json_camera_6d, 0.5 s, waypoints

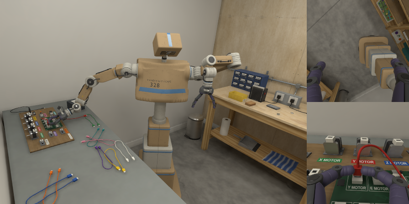R -795 161 1487, -77 48 -43, -61 -34 72, 10, tips 0 -14 130, 0 13 130. L 344 28 1351, -6 92 38, -100 -4 -7, 126, tips 0 75 146, 0 -74 147. Base. Camera 814, 6 -92 -38
{"right": {"position": [-0.795, 0.161, 1.487], "rotation": [-0.197, -0.812, -0.549, -0.612, -0.336, 0.716], "gripper": 0.010, "thumb": [0.000, -0.014, 0.130], "index": [0.000, 0.013, 0.130]}, "left": {"position": [0.344, 0.028, 1.351], "rotation": [0.046, 0.386, -0.921, -0.997, -0.040, -0.066], "gripper": 0.126, "thumb": [0.000, 0.075, 0.146], "index": [0.000, -0.074, 0.147]}, "base": [0.000, 0.000, 0.000]}

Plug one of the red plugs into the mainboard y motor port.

{"right": {"position": [-0.795, 0.167, 1.490], "rotation": [-0.205, -0.805, -0.557, -0.612, -0.339, 0.715], "gripper": 0.000, "thumb": [0.000, 0.001, 0.121], "index": [0.000, -0.012, 0.112]}, "left": {"position": [0.344, 0.028, 1.351], "rotation": [0.045, 0.387, -0.921, -0.997, -0.039, -0.066], "gripper": 0.126, "thumb": [0.000, 0.075, 0.146], "index": [0.000, -0.074, 0.147]}, "base": [0.000, 0.000, 0.000]}
